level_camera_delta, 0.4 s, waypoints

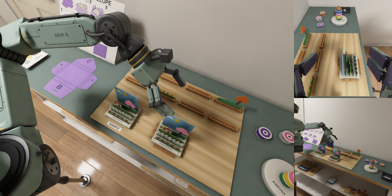R 107 342 220, 70 60 -39, -48 -1 -88, 110. Base. Camera 583, 5 84 53, 100 -6 0

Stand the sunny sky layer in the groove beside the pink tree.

done
